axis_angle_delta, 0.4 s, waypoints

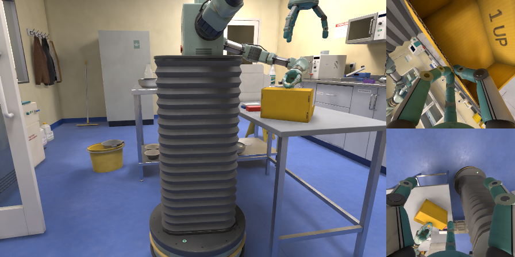R 335 -330 1178, 0 0 -100, -87 50 0, 138, tips 0 -77 146, 66 39 147, -67 39 147. L 490 32 971, -57 -67 -47, 30 35 -88, 2, tips 0 13 146, 5 -4 146, -6 -4 146. Base. Camera -108 -1169 1071, 7 97 -25, 100 -8 -1

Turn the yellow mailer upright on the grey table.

right position: 0.0 0.0 0.0; gripper: 13.8; thumb: 0.0 0.0 0.0; index: 0.0 0.0 0.0; middle: 0.0 0.0 0.0
left position: -1.7 -2.1 0.6; rotation: 0.76 -0.65 -0.04 5.2; gripper: 0.0; thumb: 0.0 -1.3 -0.7; index: -1.6 1.1 -1.1; middle: 1.5 0.9 -1.1
base: 0.0 0.0 0.0
